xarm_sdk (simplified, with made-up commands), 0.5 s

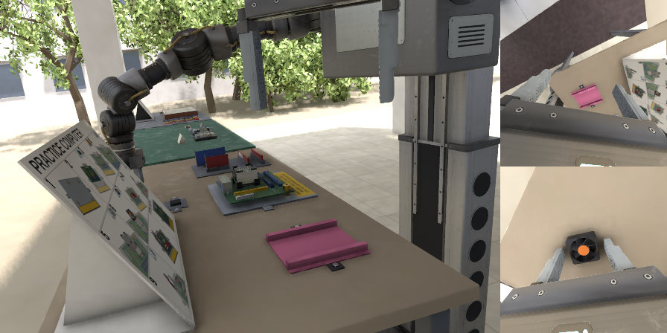R 657 -387 22, 0 0 -100, -68 -73 0, 69. L 511 370 303, 0 0 -100, 69 -73 0, 110. Base. Camera 704 663 334, -36 -90 -26, -91 40 -11
right.set_servo_cartesian([657.5, -387.5, 22.0, -180.0, -0.2, -43.2])
right.set_gripper_position(535)
left.set_servo_cartesian([510.7, 369.9, 303.4, -179.9, 0.0, 43.3])
left.set_gripper_position(850)
base.move(0.0, 0.0, 0.0)

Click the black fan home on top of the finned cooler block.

right.set_servo_cartesian([657.2, -386.8, 18.6, -180.0, -0.2, -43.2])
left.set_servo_cartesian([510.6, 370.2, 303.6, -179.9, 0.0, 43.3])
base.move(0.1, 0.0, 0.0)
